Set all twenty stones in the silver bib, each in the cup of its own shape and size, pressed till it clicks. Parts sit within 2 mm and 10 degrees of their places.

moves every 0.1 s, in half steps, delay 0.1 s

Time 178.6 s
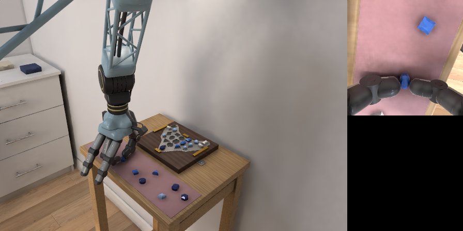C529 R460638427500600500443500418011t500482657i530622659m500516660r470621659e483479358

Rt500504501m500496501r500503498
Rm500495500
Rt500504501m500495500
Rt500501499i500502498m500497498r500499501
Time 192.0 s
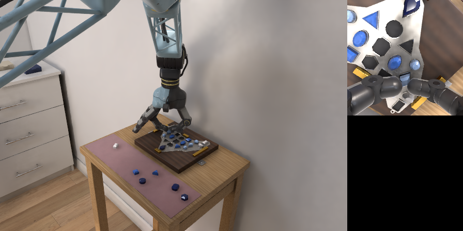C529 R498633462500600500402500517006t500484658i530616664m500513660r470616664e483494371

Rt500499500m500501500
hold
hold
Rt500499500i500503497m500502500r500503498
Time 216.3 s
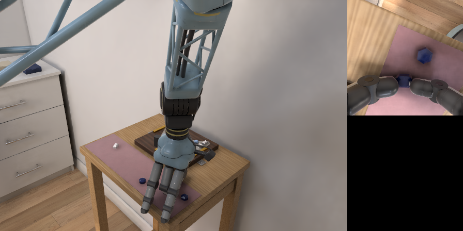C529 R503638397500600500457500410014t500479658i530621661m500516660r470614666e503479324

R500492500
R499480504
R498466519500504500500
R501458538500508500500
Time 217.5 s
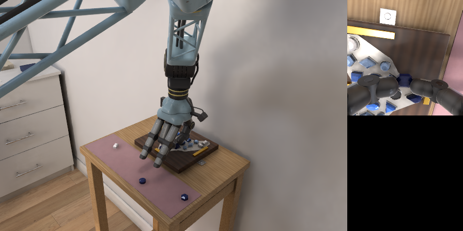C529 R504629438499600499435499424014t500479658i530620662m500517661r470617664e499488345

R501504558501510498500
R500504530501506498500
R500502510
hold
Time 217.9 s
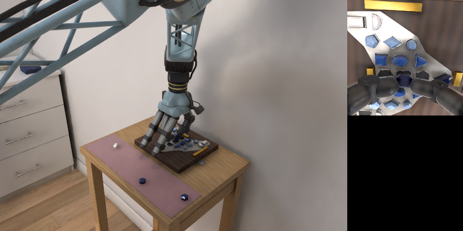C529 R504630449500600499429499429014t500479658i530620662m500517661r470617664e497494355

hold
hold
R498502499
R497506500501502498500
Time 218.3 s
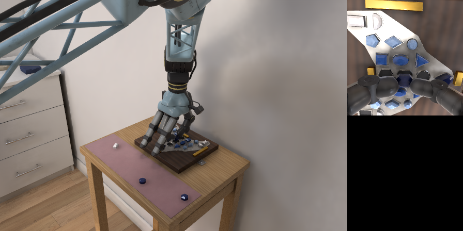C529 R504630449500600500429500429014t500479658i530620662m500517661r470617664e496494355

R499510502
R500510500
R501508498
R500506500t500501500m500498499r500502498
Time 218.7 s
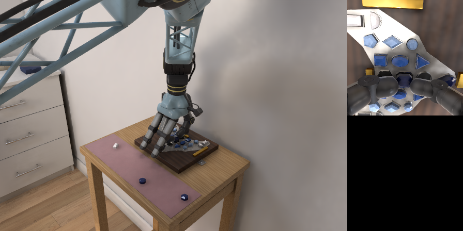C529 R504633449500600500429500430014t500479658i530620662m500517661r470617664e496495356

Rm500499500r500501499
R500502500t500499500m500501500r500501500
hold
Rt500498500m500502500
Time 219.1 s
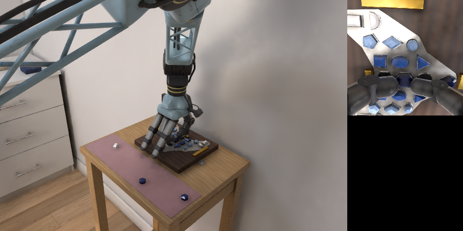C529 R504633449501600500429500430015t500479658i530620662m500517661r470616665e496495356

Rr500501499
Rt500499500r500500501
Rt500501500i500503498m500501500r500504497
Rt500501500i500504497r500506495
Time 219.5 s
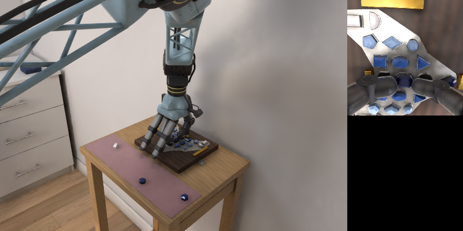C529 R504633449501600500429500430018t500478658i530620661m500519661r470618663e496495356

Ri500504496
Ri500503497r500505496
Rm500500499
R500496500
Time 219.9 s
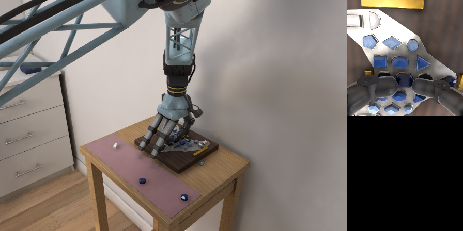C529 R504633449501600500429500430017t500478658i530623658m500519661r470623659e496495356

R498494499t500502500i500501499m500497500
R498490499t500505500m500495500r500501499
R500490500
R500492500t500500499m500495500
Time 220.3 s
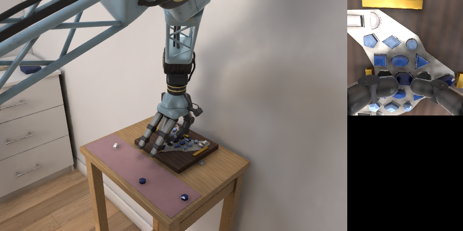C529 R503632449501600500429501430013t500480659i530624657m500516660r470624657e496495356

Rt500499499m500495500
Rm500495500
Rm500495500
R500504500t500502499i500500501m500499499r500499500
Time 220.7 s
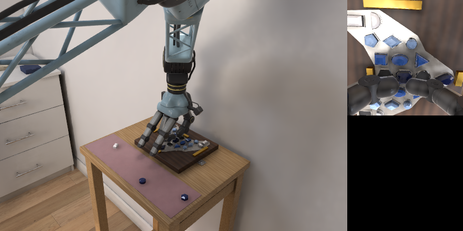C529 R503631449501600500429500430007t500480658i530625657m500510660r470625657e496494355

R500510500t500503499i500496503m500499499r500496503
R500518500t500504500i500499500m500498500r500501500
R500522500t500505501
R500526500499500502500t500501500i500504497m500499501r500501500
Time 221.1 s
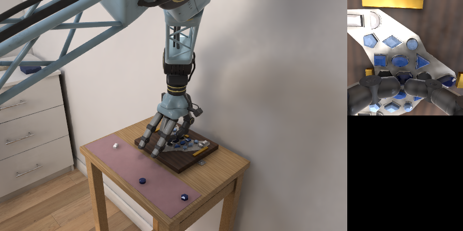C529 R503632449501600500429501430004t500482657i530619662m500509658r470623658e496495356

R500530500i500503497r500496504
R498530499i500501499m500499501r500494506
Rr500496503
Ri500495504
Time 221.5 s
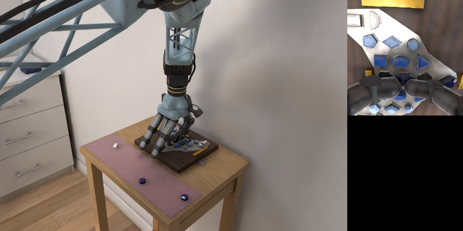C529 R503633449500600500429501430005t500482655i530621660m500510657r470620661e496496356

hold
hold
R498520499
R500512497i500499501r500505496
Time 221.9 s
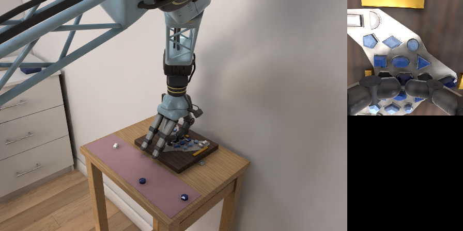C529 R503633449500600500429501430005t500482655i530617663m500510656r470614666e496496356

R496498492499502502500t500499502i500501499m500502503
R490488483500504500500t500497502i500505496m500507503
R478488456500512500500t500496501i500508493m500511502r500505496
R463492427500522500500m500509501r500505496
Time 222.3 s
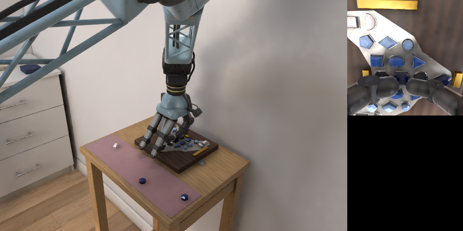C529 R501631445500600500426500433012t500479658i530620661m500515660r470617664e495491354

R451496405500530500500r500505496e484432458
R445498391499534502500r500505495
R441500383499536502500m500501500r500504496
R440502384499536502500r500504496
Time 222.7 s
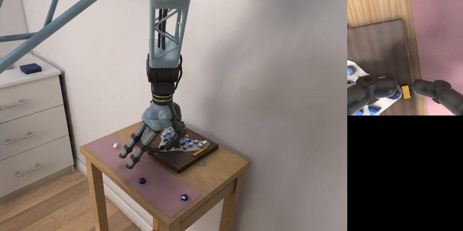C529 R492631426501600500413501450019t500477657i530624657m500520660r470621660e492480347

R444510395499534502500r500503497
R455518411499528502500
R470518440499518502500
R484514468499510502500r500503497
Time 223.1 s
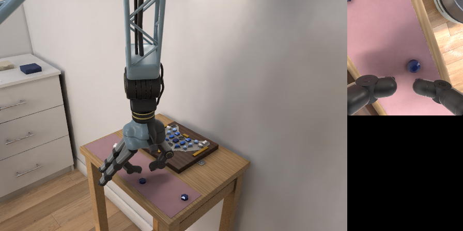C529 R481633405501600501404501471020t500477658i530624657m500520660r470619662e483467343

R496508489r500503497
Rr500503497
Rr500503497
hold
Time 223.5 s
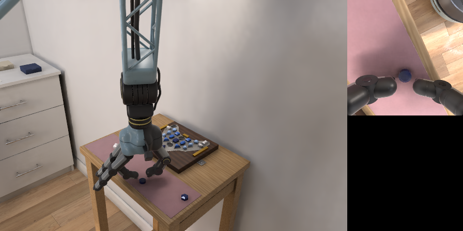C529 R480635403500600500403500474020t500477658i530624657m500520660r470617664e482466344

hold
R498506499500498500500
R498512499r500506495
R498514499500498500500
R500514500t500502500m500498500r500509492
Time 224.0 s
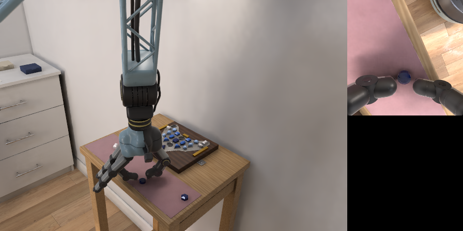C529 R479636403500600500404500473020t500477658i530624657m500520660r470617664e482467344

R500510500t500501500i500499501m500498499r500507494
R500508500t500501500i500496504m500498499r500504497
Ri500501500m500499500r500504496
Rt500501500i500498502m500498500r500501499
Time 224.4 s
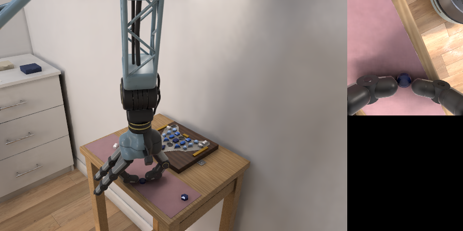C529 R479639403500600500404500473017t500478658i530623658m500519659r470622659e483468346

Rr500499501
Rt500503500i500501499m500498500r500502498
Rt500505500i500503497m500496500
Rm500496500
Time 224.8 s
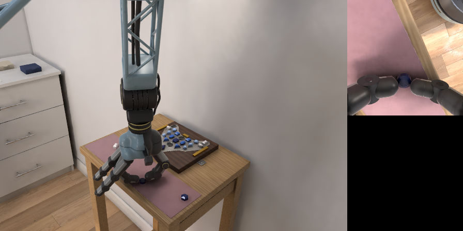C529 R479639403500600500404500473014t500479658i530621660m500517660r470623659e483468346

Rt500501500m500499500
Rt500500499i500502498m500498499r500502498
Ri500501499r500501499
Ri500499500r500500499
Rt500502499m500498499r500500499
hold
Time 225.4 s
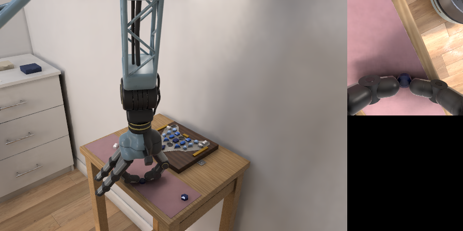C529 R479638403500600500404500473012t500480658i530619662m500516660r470619662e483468346

hold
R500490500i500504496r500504497
R502480504
R508466519
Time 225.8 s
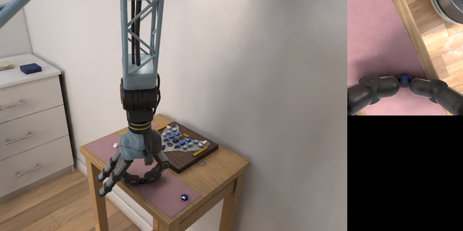C529 R479638403500600500404500473012t500480658i530614666m500516660r470615665e482468346

R518458539500502500500
R533466572500504500500
R545480599499506502500
R555494617499508502500
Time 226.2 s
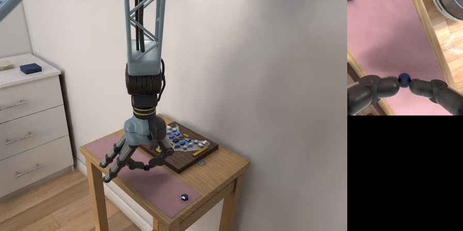C529 R484630414500600500403500474012t500480658i530614666m500516660r470619662e485470345

R556498618500508500500
R549502607501506498500
R540504593501506498500
R529506562
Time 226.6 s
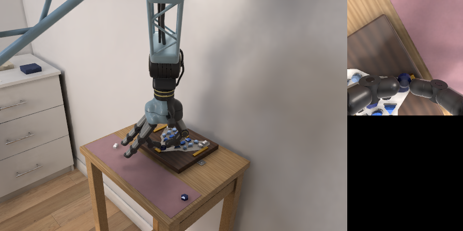C529 R495630438499600499402499480012t500480658i530614666m500516660r470619662e489483355

R515504534
R506502512
hold
hold
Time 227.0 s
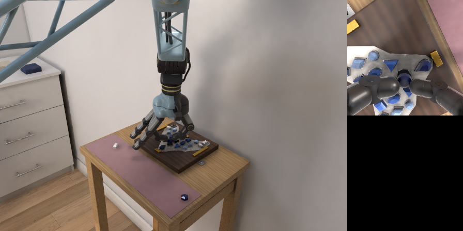C529 R499630444499600499402499481012t500480658i530614666m500516660r470619662e489486357

R500500500501500498500
hold
hold
R498502499
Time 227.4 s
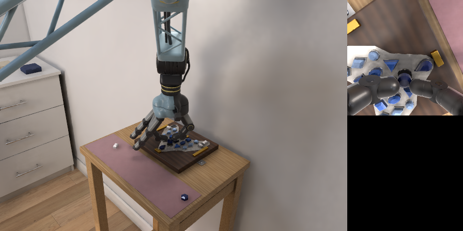C529 R499631444500600500402500481012t500480658i530614666m500516660r470619662e489486357

R498506499
R500510500
R500510500
R500508500
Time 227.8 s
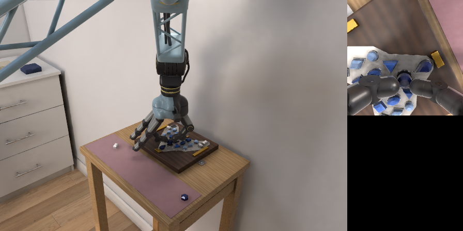C529 R498632444500600500402500481012t500480658i530614666m500516660r470619662e489486358

R500506500t500501499i500505496
R500506500t500501500i500502499m500499500
Rt500499501i500501500m500500499
Rm500500499
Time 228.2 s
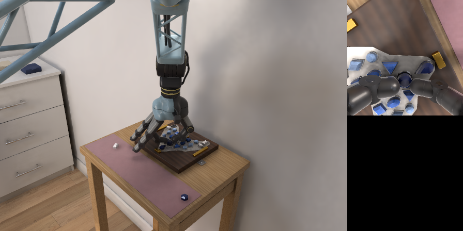C529 R499633444500600500402500481012t500481657i530615666m500517660r470619662e489487358

Rt500498501i500499501m500501500
Rt500497501m500501500
hold
Rt500497501
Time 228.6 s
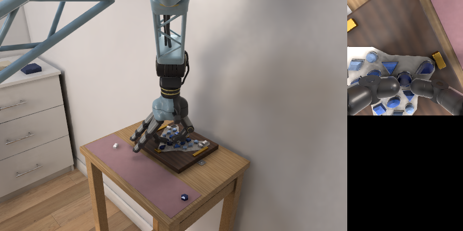C529 R498633444500600500402500481013t500481657i530614666m500517660r470619662e489487358

R500504500t500497502
Rt500496502
R500502500
R500498500t500500502i500511491m500499500r500505495
R502496501t500504501m500495500
R503494500
Rt500505500m500495500
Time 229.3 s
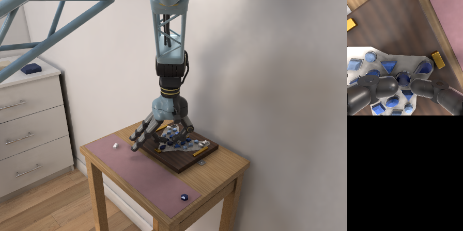C529 R498632445500600500402500481011t500481658i530622659m500515660r470620661e489486358

Rt500504500m500495500
R498504499t500504500m500495500
R500510500t500499500m500499500
R500520500t500500499i500499500m500498499r500504497
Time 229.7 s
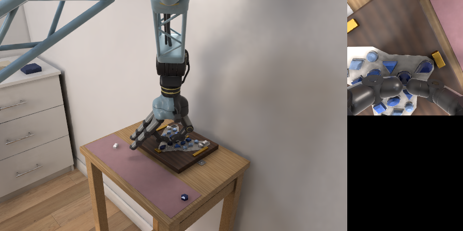C529 R499632444500600500402500481004t500484658i530623658m500512660r470619662e489486358

R500528500i500498501r500502498
R500532500i500498502r500501499
R500534500r500499501
Ri500502498r500496503
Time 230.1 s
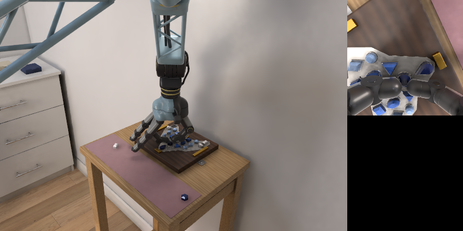C529 R499633444501600500402501481006t500483655i530618663m500512657r470621660e489487358

hold
Rr500499501
Ri500502498r500498501
hold
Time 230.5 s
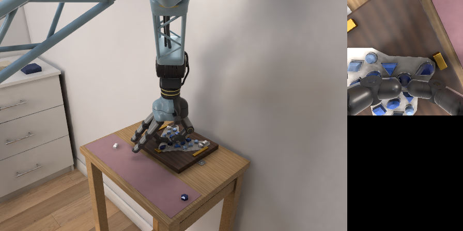C529 R499633444501600500402501481006t500483654i530616665m500513656r470619662e489487359

R498524499r500499500
R498514499i500504497m500498502r500500501
R500500493t500500501i500502499m500499501r500501500
R502490481499502502500t500500499i500501500m500500499
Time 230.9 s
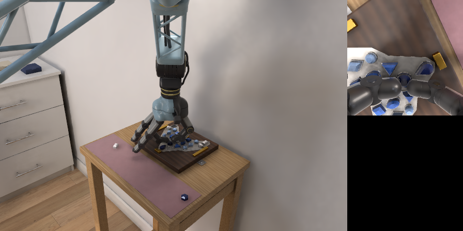C529 R499633444501600500402501481006t500483655i530616665m500512657r470617663e489487358

R510486447500506500500t500499499m500501499e512474461
R517488415500508500500t500496501i500503498m500506501r500503497e513460442
R526494382502512501500t500496502i500506495m500506502r500505495
R528500366499514502500t500496502m500506502r500506494
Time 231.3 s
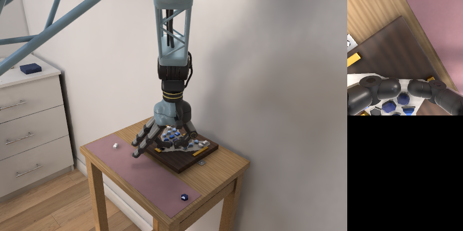C529 R501631431501600500401501485010t500481655i530617664m500515657r470618663e491481351

R528500356499514502500t500498502i500506495m500504502r500505495
R529502359499514502500r500504497
R526510372500512500500t500499501r500502499
R522518391500510500500i500502498
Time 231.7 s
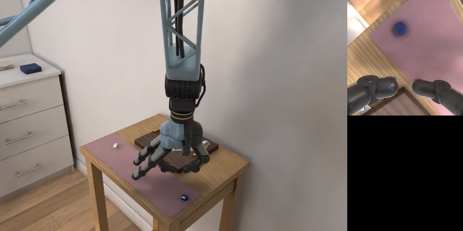C529 R507631401500600500400500496017t500479657i530623659m500519660r470624657e492471334

R514520428499508502500
R506514462
R502510487i500503497
R500504497r500501499
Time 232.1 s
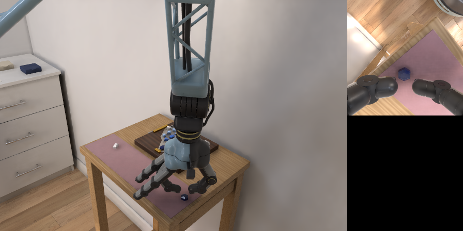C529 R510635388500600501400500500018t500478658i530622659m500520660r470624657e493468327

R500500500
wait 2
R500506500
R500512500
R502514501
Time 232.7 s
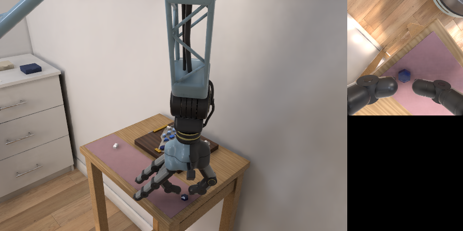C529 R510635388500600500400500500018t500478658i530622659m500520660r470625657e494468327

R502512501t500502500i500502498m500499500
R500510500t500501500r500499501
R498508499i500499500r500495504
Ri500503497m500500501r500499500
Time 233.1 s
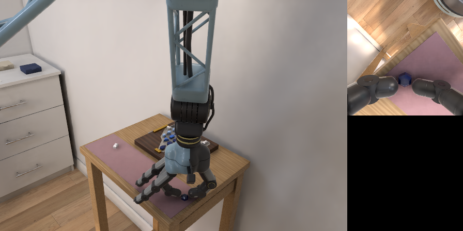C529 R510638388500600500400500500016t500479658i530622660m500519660r470625657e495470329

Rt500501500i500502498m500499500r500498502
Ri500503498r500498502
Rt500503500i500505495m500497500r500502499
Rt500505500m500495500
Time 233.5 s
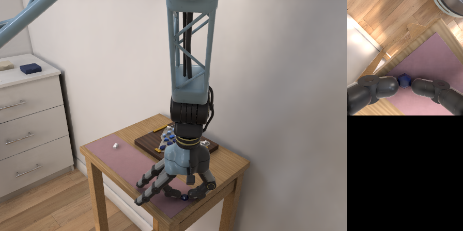C529 R510638388500600500400500500016t500479658i530619662m500518660r470622659e495470329

hold
Rt500504500m500495500
Rt500500499i500499501m500498499r500499501
Ri500497503m500498498r500497502
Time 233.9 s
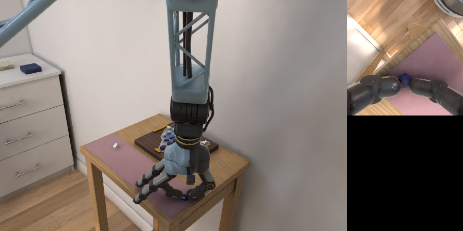C529 R510638388500600500400500500010t500482659i530624657m500516661r470625657e495470329

Ri500496504r500496503
Ri500495504r500497503
Ri500494505r500495504
hold
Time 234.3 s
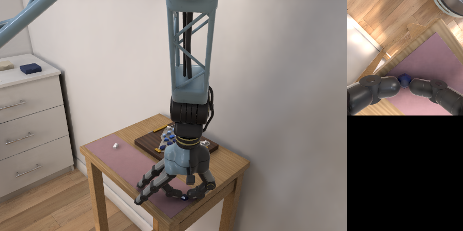C529 R510638388500600500400500500011t500481658i530619662m500515660r470620661e495470329

hold
R500490500
R499480504
R500466520500498500500
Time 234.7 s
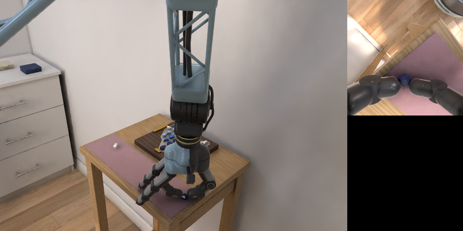C529 R510637388500600500400500500011t500481658i530616664m500515660r470617664e494470328

R500458540500496500500
R500466570498492499500i500499500m500499500r500499501
R498480599498490499500
R498494616500488500500
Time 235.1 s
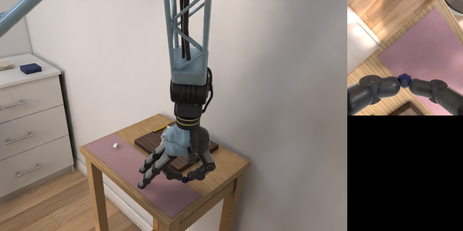C529 R510630399500600500400500496011t500481658i530615664m500515660r470616664e492468329

R497498620500486500500
R498500619500486500500
R498500622500486500500
R498500622501488498500
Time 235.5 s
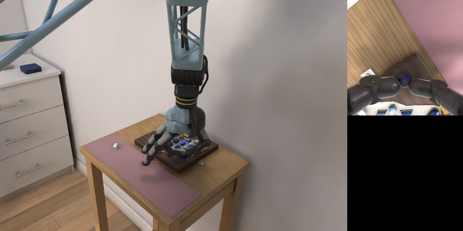C529 R509629424500600499401499486011t500481658i530615664m500515660r470616664e494478342

R498500616501488498500
R496502608503488500500t500501499
R499504592503490500500
R500504560501494498500
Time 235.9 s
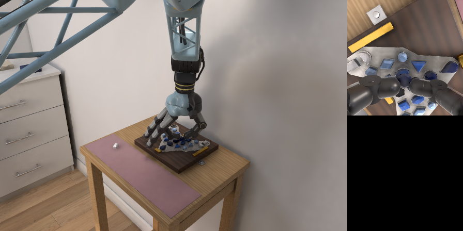C529 R509630448499600499403499477011t500481657i530615664m500516660r470616664e493490356

R500504530t500501500
R500502510m500498499
hold
hold
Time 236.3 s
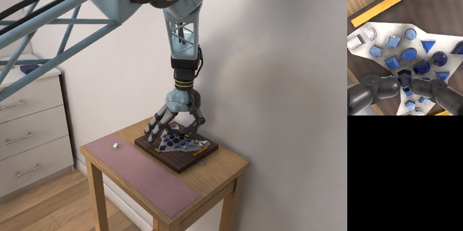C529 R509630455500600499403499475011t500481658i530615664m500515660r470616664e492495361

hold
R501502498501498498500
R501506498
R501510498500498500500
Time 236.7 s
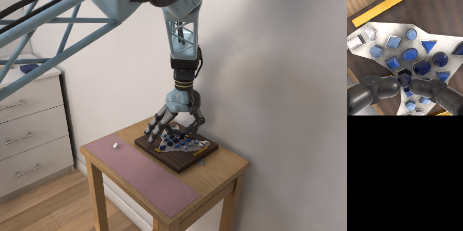C529 R509631454500600500403500474011t500481658i530615664m500515660r470616664e492495361

R501510498
R500508500
R498506499
Rm500499500
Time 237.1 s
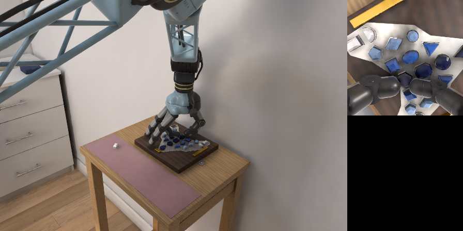C529 R509633454500600500403500474011t500481658i530615664m500515660r470616664e492496362

R500502500t500499500m500501500
R500502500
Rt500498500m500502500
hold
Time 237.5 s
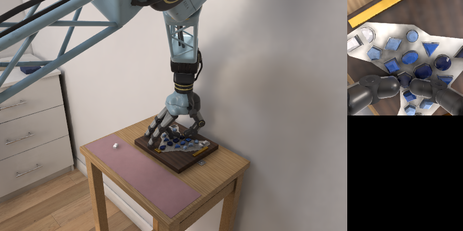C529 R509633454500600500403500474012t500480658i530615664m500516659r470616664e492496362

hold
Rm500503501
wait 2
R500498500m500503501
R498494499t500502500i500510493m500500501r500509492
R498490499t500506500m500496501
R500488500
